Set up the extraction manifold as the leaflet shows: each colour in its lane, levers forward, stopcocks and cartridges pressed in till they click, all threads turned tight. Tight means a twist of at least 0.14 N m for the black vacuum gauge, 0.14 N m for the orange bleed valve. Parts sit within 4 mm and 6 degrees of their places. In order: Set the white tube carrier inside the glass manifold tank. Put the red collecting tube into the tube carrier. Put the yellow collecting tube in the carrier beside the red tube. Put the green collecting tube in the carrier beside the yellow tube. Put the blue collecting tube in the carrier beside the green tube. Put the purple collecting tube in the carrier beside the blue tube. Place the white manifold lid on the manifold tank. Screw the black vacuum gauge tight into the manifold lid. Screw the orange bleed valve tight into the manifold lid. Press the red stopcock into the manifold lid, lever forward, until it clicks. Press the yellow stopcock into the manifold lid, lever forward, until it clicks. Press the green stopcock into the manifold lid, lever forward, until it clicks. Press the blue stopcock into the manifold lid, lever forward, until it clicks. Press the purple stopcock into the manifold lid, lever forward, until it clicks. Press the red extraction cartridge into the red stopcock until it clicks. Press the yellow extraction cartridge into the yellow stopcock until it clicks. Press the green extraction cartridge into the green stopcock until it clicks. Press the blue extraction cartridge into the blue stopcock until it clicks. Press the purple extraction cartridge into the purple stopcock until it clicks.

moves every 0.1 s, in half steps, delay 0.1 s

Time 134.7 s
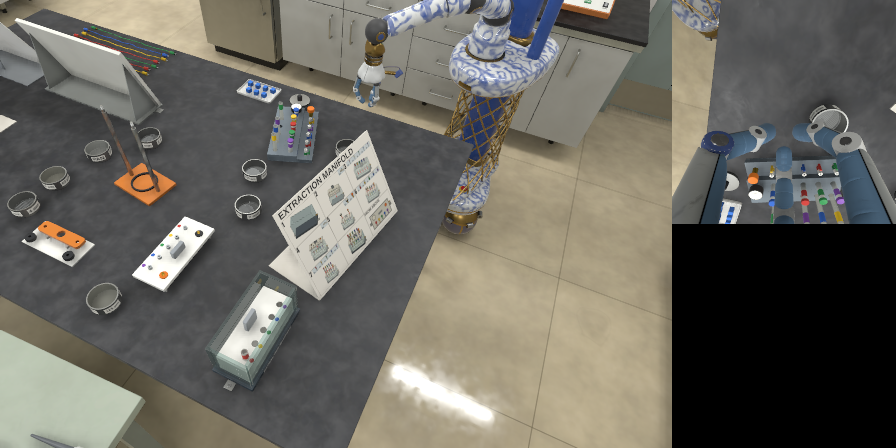C551 R532740582499600500441500419021t500481646i516510646m484509646e606660612

B539465512
B541464513
B542462513
B543461513
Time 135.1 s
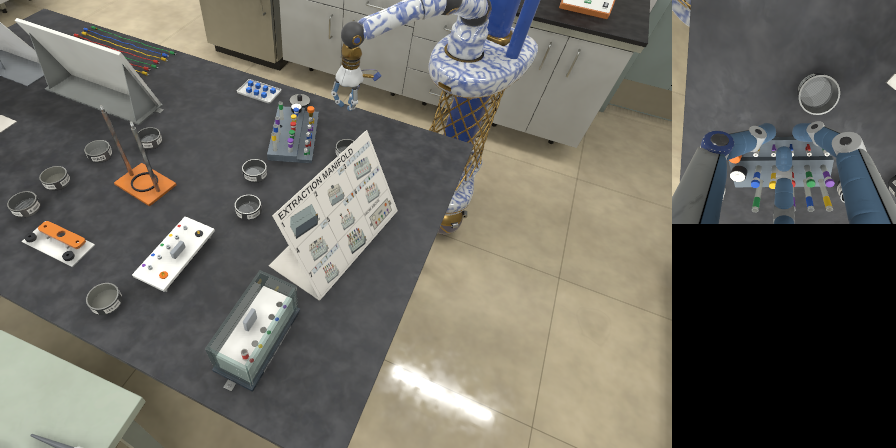C551 R512740576499600500444499417021t500481646i516510646m484509646e586660608

B544461513
B544462513
B543462513
B541463513
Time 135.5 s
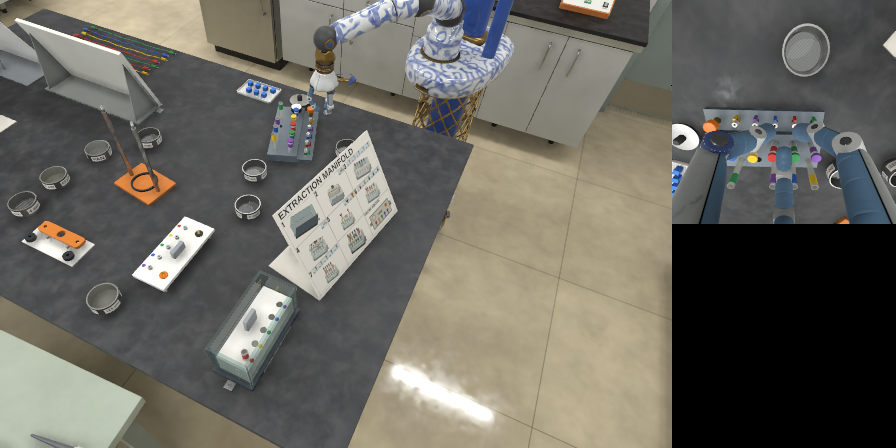C551 R492740568499600500448500415021t500481646i516510646m484509646e564660603

B539465513
B537467512
B535469511
B531472509
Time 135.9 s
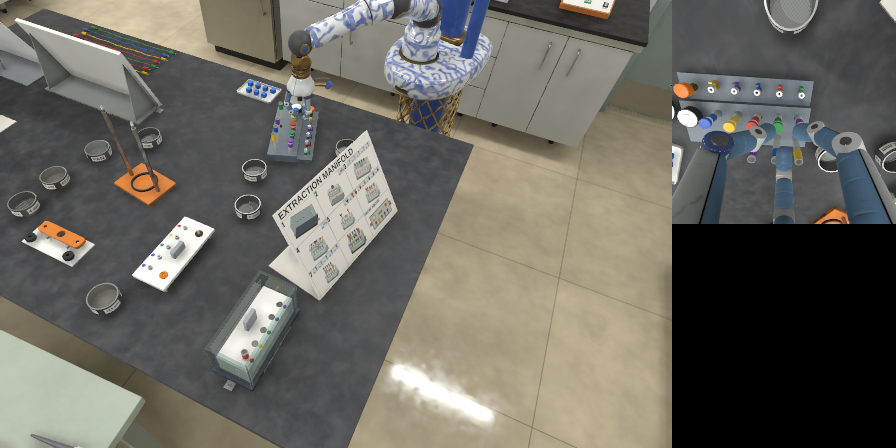C551 R474740560499600500451500413021t500481646i516510646m484509646e545660598

B527475508
B524478507
B520482506
B515487505
